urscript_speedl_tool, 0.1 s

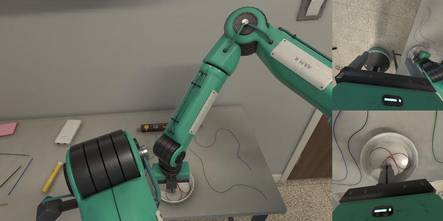R -21 702 392, -1 100 0, 100 1 3, 3. L -82 427 153, 0 100 0, -4 0 100, 110. Camera 722, -4 66 75, 100 6 0

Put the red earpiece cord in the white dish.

speedl(in_tool([0.000, 0.000, 0.000, 0.00, 0.00, 0.00]), a=5) # right
rq_move(204) # right
speedl(in_tool([0.000, 0.000, 0.000, 0.00, 0.00, 0.00]), a=5) # left
rq_move(0) # left
